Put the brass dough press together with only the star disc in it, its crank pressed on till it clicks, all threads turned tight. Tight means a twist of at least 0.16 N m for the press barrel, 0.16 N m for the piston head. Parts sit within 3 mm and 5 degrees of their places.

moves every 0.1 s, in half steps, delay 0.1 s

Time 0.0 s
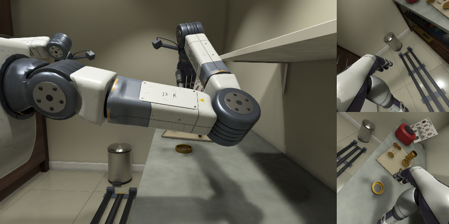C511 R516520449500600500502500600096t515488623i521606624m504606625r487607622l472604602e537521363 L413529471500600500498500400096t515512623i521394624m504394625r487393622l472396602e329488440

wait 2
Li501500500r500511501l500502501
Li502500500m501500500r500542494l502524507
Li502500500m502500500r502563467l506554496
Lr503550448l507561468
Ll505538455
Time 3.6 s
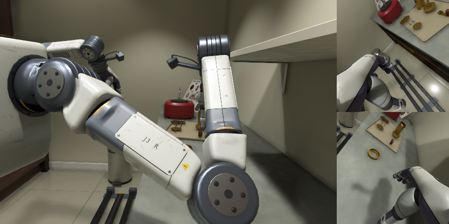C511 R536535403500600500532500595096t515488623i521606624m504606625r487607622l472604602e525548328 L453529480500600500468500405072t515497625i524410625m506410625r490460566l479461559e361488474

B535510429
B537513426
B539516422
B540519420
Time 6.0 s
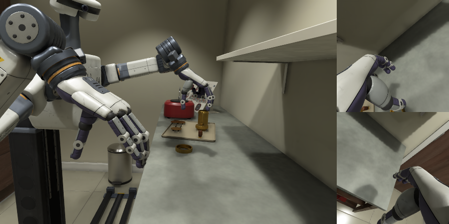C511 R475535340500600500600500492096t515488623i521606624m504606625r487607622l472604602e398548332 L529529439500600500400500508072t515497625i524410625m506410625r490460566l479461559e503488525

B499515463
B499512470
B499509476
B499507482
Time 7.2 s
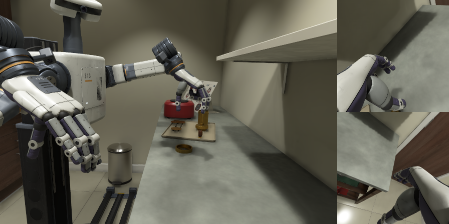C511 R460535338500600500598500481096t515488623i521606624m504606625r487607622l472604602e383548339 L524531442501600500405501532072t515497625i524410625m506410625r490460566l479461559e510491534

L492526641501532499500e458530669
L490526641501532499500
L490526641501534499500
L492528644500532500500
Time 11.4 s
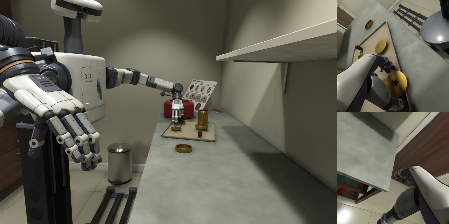C511 R460535338500600500598500481096t515488623i521606624m504606625r487607622l472604602e383548339 L517579596506600499506500600072t515497625i524410625m506410625r490460566l479461559e444509605

Lt500497500i500505500m501505500
hold
Lt500497500i500505500m500505500
Lt500497500i500505500m500505500
Lt500497500i500505500m500505500
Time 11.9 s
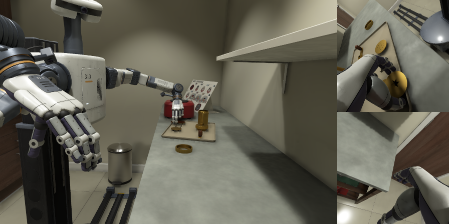C511 R460535338500600500598500481096t515488623i521606624m504606625r487607622l472604602e383548339 L517579596506600500506500600064t515494625i524415625m506415625r490460566l479461559e444509605

Lt500497500i500505500m500505500
Lt500501500i500505500m500501500
Lt500497500i500501500m500501500r500500499
Lt500495500r500500497l500500498
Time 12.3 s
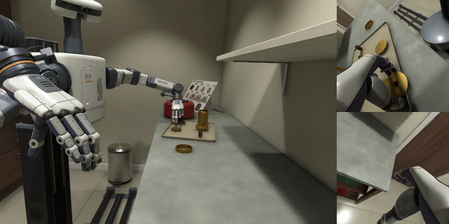C511 R460535338500600500598500481096t515488623i521606624m504606625r487607622l472604602e383548339 L517579596506600500506500600060t515494625i524420626m506419626r490460566l479461559e444509605

Lt500494500m500502500
Li500502500r500500497l500500497
Lm500503499r500500497
Lr500499498l500499498
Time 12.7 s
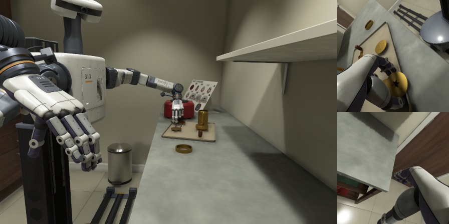C511 R460535338500600500598500481096t515488623i521606624m504606625r487607622l472604602e383548339 L517579596506600500506500600059t515492625i524419625m506419626r490460563l479461557e444509605

L501496499
L500476492
L500454475
L501452435
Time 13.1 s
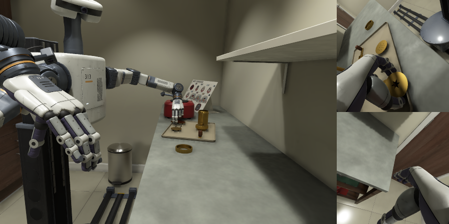C511 R461535338500600500598500481096t515488623i521606624m504606625r487607622l472604602e383548339 L517576595506600500506500600059t515493625i524419626m506419625r490459561l479460555e443509605

L504462393
L507476367500500503500
L509482363
L508488361500500503500
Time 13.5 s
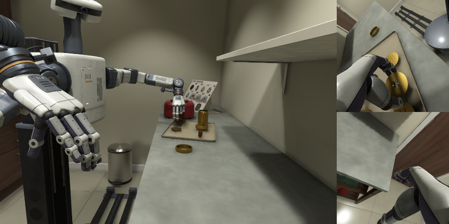C511 R460535338500600500598500481096t515488623i521606624m504606625r487607622l472604602e383548339 L518569574505600500506500600059t515493625i524419626m506419625r490459561l479460555e443508605

L506490363
L507492364499500501500
L509494363e561502485
Re499498504 L510496362499498501500e570498477
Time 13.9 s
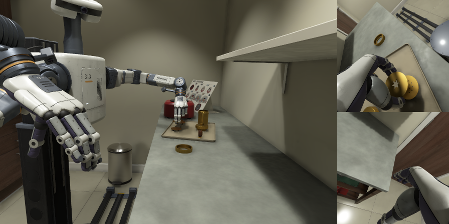C511 R460535338500600500598500481096t515488623i521606624m504606625r487607622l472604602e383548339 L520567546504600500506499600059t515493625i524419626m507419625r490459561l479460555e452510603

L509496360499498501500e578498471
L509498363e584500466
L509500363499500501500e590502455
L509502363499500501500
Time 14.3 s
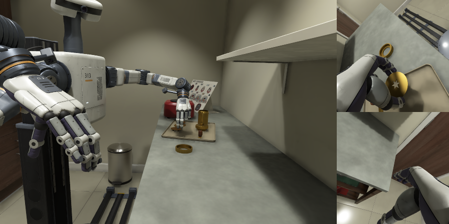C511 R460535338500600500598500481096t515488623i521606624m504606625r487607622l472604602e383548339 L522567515502600500505500600059t515493625i524419626m507419625r490459561l479460555e468509596

L509506363500500503500
L509512366
L509516369499498501500
L507524395499498501500e567508432
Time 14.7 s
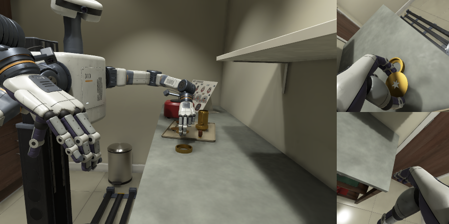C511 R460535338500600500598500481096t515488623i521606624m504606625r487607622l472604602e383548339 L523568491501600501505499600059t515493625i524419626m507419625r490459561l479460555e487511582

L504528427e547508445
L503522463e524504471
L502510487
hold
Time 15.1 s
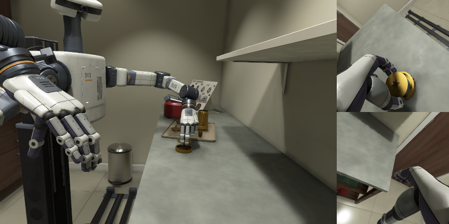C511 R460535338500600500598500481096t515488623i521606624m504606625r487607622l472604602e383548339 L524573477500600500504500600059t515493625i524419626m507419625r490459561l479460555e494512574

hold
hold
Lt501496500i499502500m500502500r499500499
hold
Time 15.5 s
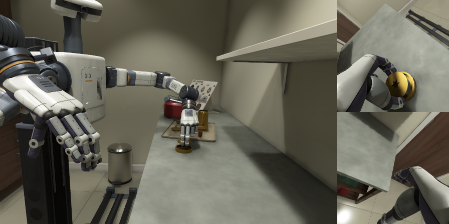C511 R460535338500600500598500481096t515488623i521606624m504606625r487607622l472604602e383548339 L524573478500600500504500600059t515493625i524419626m507419625r490459561l479460555e494512574

L499500501
hold
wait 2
L499512499
L496522499
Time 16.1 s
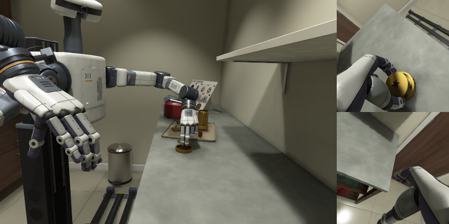C511 R460535338500600500598500481096t515488623i521606624m504606625r487607622l472604602e383548339 L524573478500600500504500600059t516493625i523419626m507419625r490459561l478460555e494512575

L496522499
L500510500t500497500i500502500
Lt500499500i500501500m500501500
L500500500t500501500i500499500m500499500
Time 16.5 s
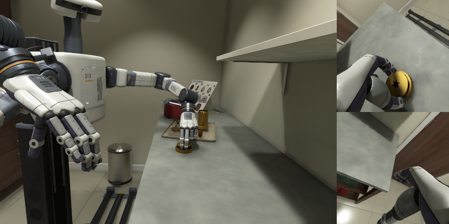C511 R460535338500600500598500481096t515488623i521606624m504606625r487607622l472604602e383548339 L523576478500600500504500600059t516493625i524419626m507419625r490459561l478460555e494513574

Lt500503500i500496500m500496500
Lt500504500i500495500m500495500
Lt500503500i500494500m500494500r500500501l500500501
Lt500499500r500500502l500500502
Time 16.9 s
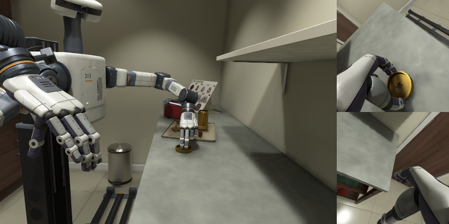C511 R460535338500600500598500481096t515488623i521606624m504606625r487607622l472604602e383548339 L523576477500600500504500600067t516496625i524415626m507415625r490459561l478460555e494513574

Lt500499500
Lr500500502l500500502
Lt499500500r500500502
Lr500500502
Lr500500502
Ll501501501
hold
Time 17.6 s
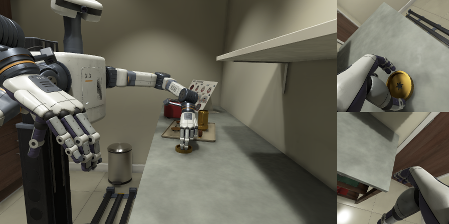C511 R460535338500600500598500481096t515488623i521606624m504606625r487607622l472604602e383548339 L523576477500600500504500600069t515496625i524412626m507412625r490459565l478460559e494513574

L503490509500492500500r500501501
L508470523500478500500l500501501
L518454550500468500500t500502500i500497500m500497500
L529448584500464500500
L537452609500462500500e431480567
